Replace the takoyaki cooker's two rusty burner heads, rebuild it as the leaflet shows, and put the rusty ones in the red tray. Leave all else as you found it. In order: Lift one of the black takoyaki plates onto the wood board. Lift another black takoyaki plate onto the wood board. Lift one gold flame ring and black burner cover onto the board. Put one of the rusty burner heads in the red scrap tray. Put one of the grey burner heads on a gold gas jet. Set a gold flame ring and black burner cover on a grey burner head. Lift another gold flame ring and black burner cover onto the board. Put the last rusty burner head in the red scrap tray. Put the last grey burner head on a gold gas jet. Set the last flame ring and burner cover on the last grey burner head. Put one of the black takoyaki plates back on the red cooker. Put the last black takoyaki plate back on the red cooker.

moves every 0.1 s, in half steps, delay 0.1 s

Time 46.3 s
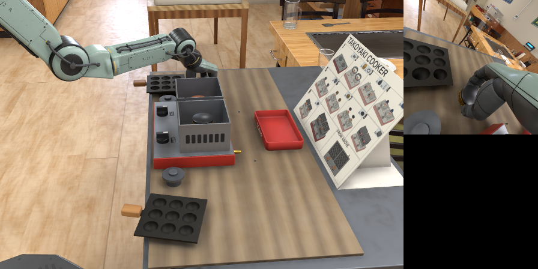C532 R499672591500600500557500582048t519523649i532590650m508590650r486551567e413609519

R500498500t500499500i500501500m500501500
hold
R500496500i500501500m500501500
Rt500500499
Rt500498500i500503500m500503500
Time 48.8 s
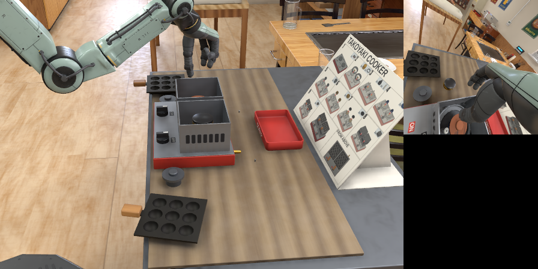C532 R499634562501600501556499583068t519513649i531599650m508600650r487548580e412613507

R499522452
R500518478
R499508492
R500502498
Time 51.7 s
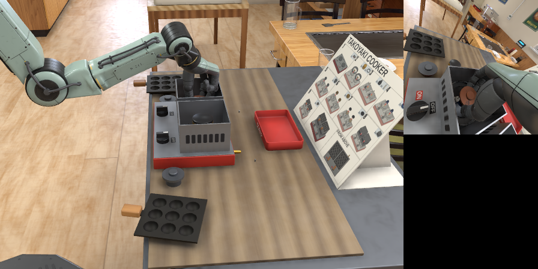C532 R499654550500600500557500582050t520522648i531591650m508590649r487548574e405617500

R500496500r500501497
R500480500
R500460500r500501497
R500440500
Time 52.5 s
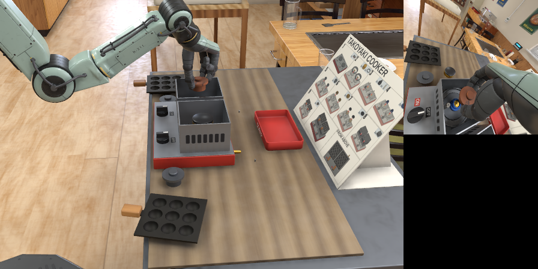C532 R499637550500600500558500582049t520522648i531591650m508590649r487551568e409615501

hold
hold
hold
R524490498502510498500
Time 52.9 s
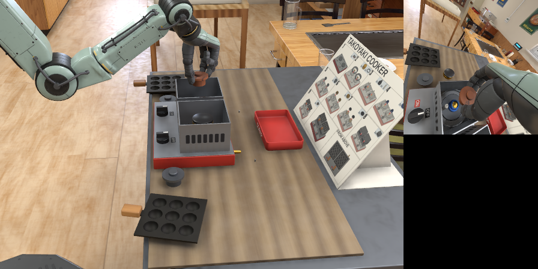C532 R499634550500600500557500582049t520522648i531591650m508590649r487552568e411614502

R552482495502522496500
R574488495502528496500
R586502496504534496500
R588516494503536494500
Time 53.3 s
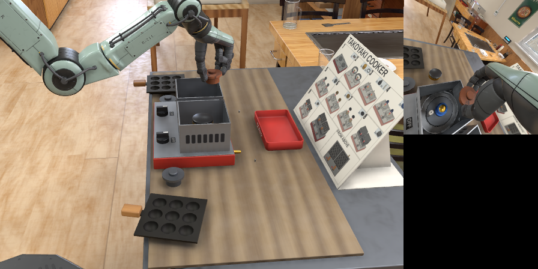C532 R511632549502600501571498571049t520522648i531591650m508590649r487552568e416611503

R586528494503536492500
R582540494503538492500
R580552494503538492500
R580558496503536492500
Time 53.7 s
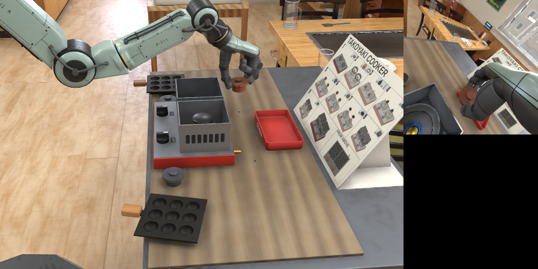C532 R529638548505600503586494551049t520522648i531591650m508590649r487552568e422607505

R578558497501536492500
R568552496501532492500
R558544496501528492500
R552542497501524494500
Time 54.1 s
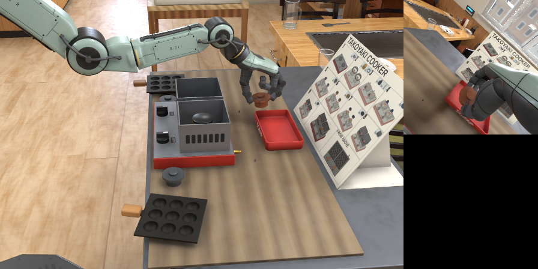C532 R547652547510599502596490524049t520522648i531591650m508590649r487552568e430600509

R540542498501518494500
R528544499501514494500
R520544500500510496500
R510542499500506498500
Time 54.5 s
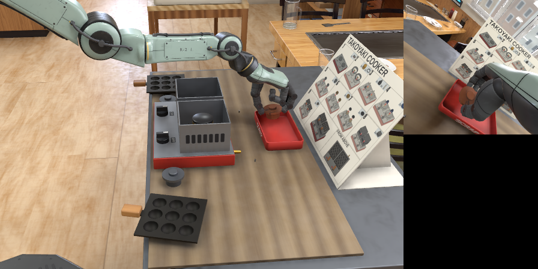C532 R556661546513599502599487511049t520522648i531591650m508590649r487552568e438591512

R502536500
R500522500
R500504500500500498500
hold
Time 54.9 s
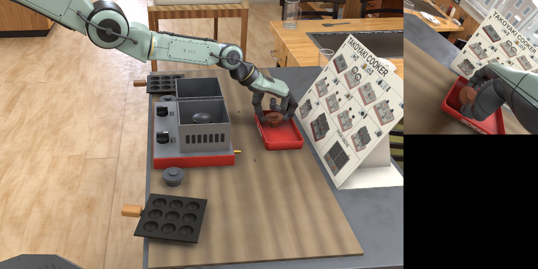C532 R557667546514599502599486509049t520522648i531591650m508590649r487552568e443585514

hold
Rt501521496i499488498m500490498
Rt500505500i500497500m500498500
R500498500t500499500i500501500m500501500
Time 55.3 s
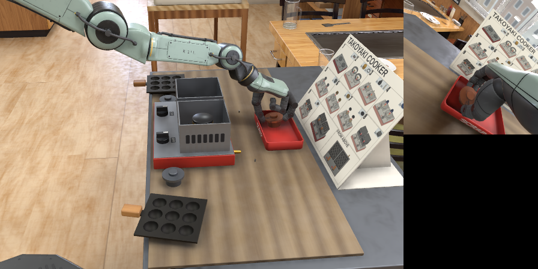C532 R557667546514599501599486509050t520522649i532591650m508590649r487552568e442585514

hold
R500498500i499501500
Rt500500499i500501500m500501500
Rt500498500i500503500m500503500
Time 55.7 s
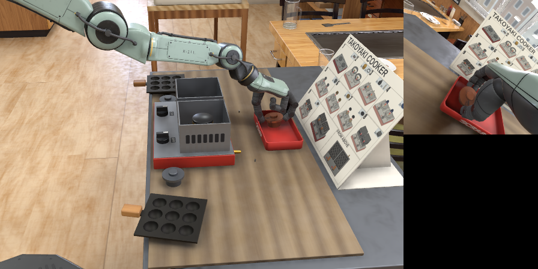C532 R557667546514599501599486509054t520520649i531593650m508592650r487552568e442586514

R500496500t500497500
R500488500t500498500i500501500m500501500
R500478500m500499500r500499501
R498470500i500499500m500499500r500498505
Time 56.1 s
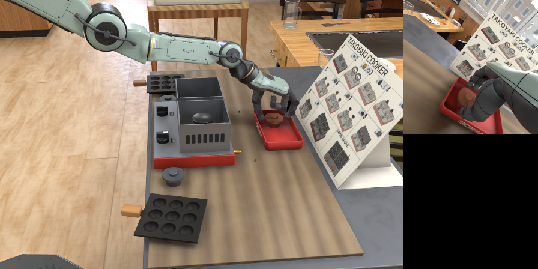C532 R557665546514599501599486509059t519517648i531595650m508594650r487552568e442586513

R498470500t500501500r500497508
R500482500r500497508
Rr500499506
Rr500500504
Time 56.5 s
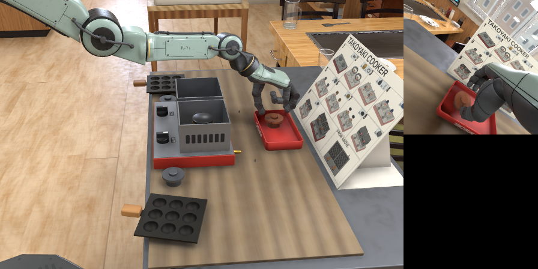C532 R557660546514599502599486509057t519518648i531594650m508593650r487548576e439589513

R500500500
R496496502t500499500i499501499m500502500
R481484512500496500500t500495500i499505499m500506500
R464468524500492502500i500505500
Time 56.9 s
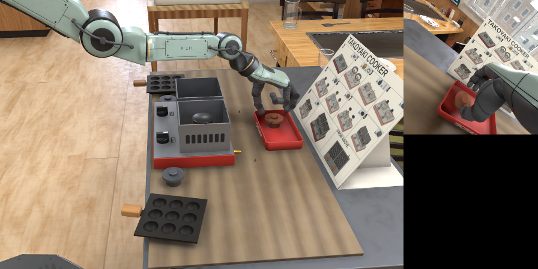C532 R556660547514599502599486510058t519518648i531595650m508595650r487549579e439590513

R449456533498490502500
R442450540498488504500
R436448542498488504500
R432442547498486504500
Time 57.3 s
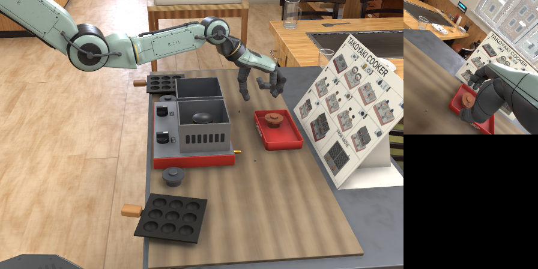C532 R544649554513599502598487518067t519513648i531599650m508599650r487549579e429599513

R428440549499486506500
R428440547499486506500
R422448548499484506500
R414462546499482506500
